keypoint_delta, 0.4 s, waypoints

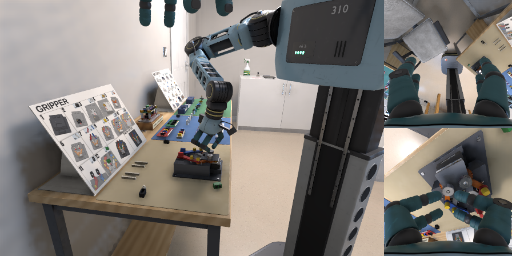R 51 337 721, -16 98 12, -62 0 -78, 18, tips 19 -17 109, 19 17 109, -19 17 109, -19 -17 109. L -17 -46 294, 0 100 0, -50 0 87, 112, tips 19 66 131, 19 -66 131, -19 -66 131, -19 66 131. Base. Camera 401, 0 33 94, 100 0 0

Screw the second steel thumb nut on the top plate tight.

R501502501470500476509500480t500505500i500494498m500495499r500506498 L500500500500500501500500501 B500500500
